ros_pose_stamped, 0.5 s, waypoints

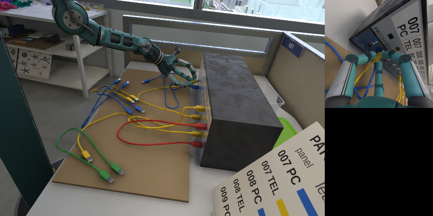R 510 -162 69, 50 -78 -38, -62 -63 47, 18, tips 0 -17 152, 15 9 152, -15 9 153. Base. Camera -54 -687 442, 52 64 -57, 81 -59 7
pose: {position: {x: 0.5102, y: -0.1624, z: 0.0691}, orientation: {x: 0.808, y: -0.192, z: 0.403, w: 0.384}}
gripper: {position: 0.0180}
thumb: {thumb_x: 0.0000, thumb_y: -0.0166, thumb_z: 0.1524}
index: {index_x: 0.0151, index_y: 0.0087, index_z: 0.1523}
middle: {middle_x: -0.0155, middle_y: 0.0089, middle_z: 0.1525}
base: {forward: 0.0000, left: 0.0000, turn_left: 0.000}

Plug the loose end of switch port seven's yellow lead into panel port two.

gripper: {position: 0.0128}
thumb: {thumb_x: 0.0000, thumb_y: -0.0170, thumb_z: 0.1526}
index: {index_x: 0.0079, index_y: 0.0049, index_z: 0.1524}
middle: {middle_x: -0.0152, middle_y: 0.0088, middle_z: 0.1517}
base: {forward: 0.0000, left: 0.0000, turn_left: 0.001}
